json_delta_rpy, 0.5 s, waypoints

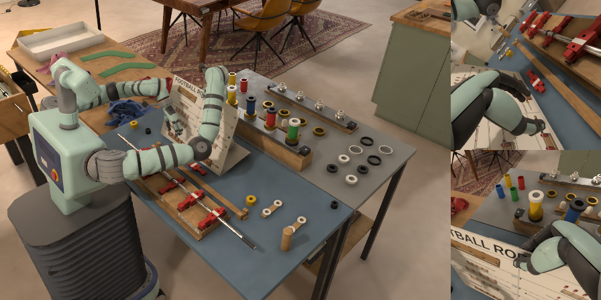R 610 -112 253, -30 64 -71, 92 0 -40, 0, tips 12 31 105, 18 42 105, 4 43 104. L 463 -64 113, 1 0 -100, 0 100 0, 43, tips 13 -12 104, 18 -67 105, 3 -67 105. Base. Camera -278 -1169 1089, 53 56 -64, 72 -69 0

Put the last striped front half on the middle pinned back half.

{"right": {"position": {"x": -49.9, "y": -0.9, "z": 38.3}, "rotation": {"roll": -0.1, "pitch": -10.3, "yaw": -0.3}, "thumb": {"thumb_x": 1.3, "thumb_y": 12.4, "thumb_z": -4.2}, "index": {"index_x": -1.2, "index_y": -8.4, "index_z": -2.9}, "middle": {"middle_x": 0.0, "middle_y": -1.1, "middle_z": -0.7}}, "left": {"position": {"x": -0.1, "y": -0.1, "z": 0.0}, "rotation": {"roll": 0.1, "pitch": 0.0, "yaw": 0.0}, "thumb": {"thumb_x": 0.1, "thumb_y": 0.3, "thumb_z": 0.0}, "index": {"index_x": -0.1, "index_y": 0.5, "index_z": -0.1}, "middle": {"middle_x": 0.1, "middle_y": 0.2, "middle_z": -0.1}}, "base": {"forward": -0.1, "left": 0.0, "turn_left": 0.0}}
